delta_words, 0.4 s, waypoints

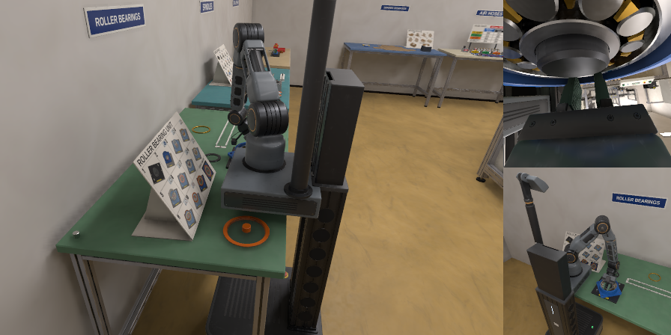R 80 610 1285, 63 77 -8, 11 1 99, 24. Base. Camera 677, 2 49 87, 100 -5 0

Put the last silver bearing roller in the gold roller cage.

R up 36 B500500500
